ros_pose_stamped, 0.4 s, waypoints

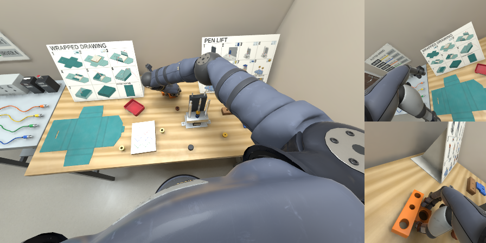R 641 -161 26, 17 -4 -98, -2 -100 4, 37, tips 16 21 124, 22 72 127, 2 73 128, -10 40 66, -22 39 59. L 509 343 458, 0 0 -100, -100 0 0, 96, tips 15 12 123, 23 -106 124, 6 -106 125, -10 -40 66, -21 -39 59. Base. Head -21 61. Camera 112 -23 640, 46 -18 -87, -36 -93 0
right_pose: {position: {x: 0.6406, y: -0.1610, z: 0.0264}, orientation: {x: 0.996, y: -0.009, z: 0.087, w: 0.019}}
right_gripper: {position: 0.0366}
right_thumb: {thumb_x: 0.0163, thumb_y: 0.0212, thumb_z: 0.1245}
right_index: {index_x: 0.0216, index_y: 0.0723, index_z: 0.1274}
right_middle: {middle_x: 0.0021, middle_y: 0.0732, middle_z: 0.1285}
right_ring: {ring_x: -0.0098, ring_y: 0.0400, ring_z: 0.0661}
right_little: {little_x: -0.0216, little_y: 0.0392, little_z: 0.0592}
left_pose: {position: {x: 0.5087, y: 0.3425, z: 0.4577}, orientation: {x: 0.707, y: -0.707, z: 0.000, w: 0.001}}
left_gripper: {position: 0.0960}
left_thumb: {thumb_x: 0.0151, thumb_y: 0.0123, thumb_z: 0.1230}
left_index: {index_x: 0.0232, index_y: -0.1055, index_z: 0.1243}
left_middle: {middle_x: 0.0059, middle_y: -0.1062, middle_z: 0.1253}
left_ring: {ring_x: -0.0100, ring_y: -0.0402, ring_z: 0.0661}
left_little: {little_x: -0.0214, little_y: -0.0391, little_z: 0.0594}
base: {forward: 0.0000, left: 0.0000, turn_left: 0.000}
head: {pan: -0.372, tilt: 1.058}

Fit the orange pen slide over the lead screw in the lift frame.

right_pose: {position: {x: 0.6104, y: -0.1679, z: 0.1130}, orientation: {x: 0.995, y: -0.029, z: 0.092, w: 0.019}}
right_gripper: {position: 0.0326}
right_thumb: {thumb_x: 0.0120, thumb_y: 0.0161, thumb_z: 0.1241}
right_index: {index_x: 0.0213, index_y: 0.0621, index_z: 0.1250}
right_middle: {middle_x: 0.0026, middle_y: 0.0678, middle_z: 0.1270}
right_ring: {ring_x: -0.0099, ring_y: 0.0401, ring_z: 0.0655}
right_little: {little_x: -0.0214, little_y: 0.0392, little_z: 0.0595}
left_pose: {position: {x: 0.5082, y: 0.3420, z: 0.4582}, orientation: {x: 0.707, y: -0.707, z: 0.000, w: 0.000}}
left_thumb: {thumb_x: 0.0151, thumb_y: 0.0120, thumb_z: 0.1231}
left_index: {index_x: 0.0226, index_y: -0.1057, index_z: 0.1242}
left_middle: {middle_x: 0.0055, middle_y: -0.1062, middle_z: 0.1253}
left_ring: {ring_x: -0.0101, ring_y: -0.0399, ring_z: 0.0665}
left_little: {little_x: -0.0209, little_y: -0.0391, little_z: 0.0601}
head: {pan: -0.370, tilt: 1.057}
